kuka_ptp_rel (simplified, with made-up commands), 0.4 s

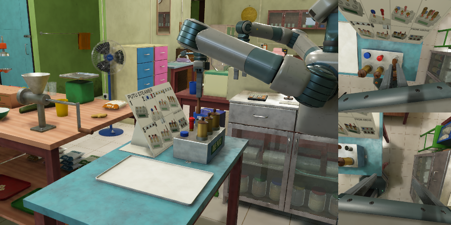R joints 124 60 -104 113 -68 98 -128, 506 -354 320, 0 0 -100, 0 -100 0, 128. L joints 111 11 -101 88 -69 85 -87, 595 -27 257, -1 1 -100, 33 -95 -1, 12. Torso joints 636. Base. Camera -25 1260 550, 50 -82 -26, -85 -53 2

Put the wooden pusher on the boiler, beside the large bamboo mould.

R: PTP_REL {A1 0.00, A2 0.09, A3 0.00, A4 0.02, A5 -0.02, A6 0.00, A7 -0.06}
L: PTP_REL {A1 -0.96, A2 -0.36, A3 -0.36, A4 0.28, A5 -0.92, A6 -0.78, A7 0.59}
L: GRIP(8.7)
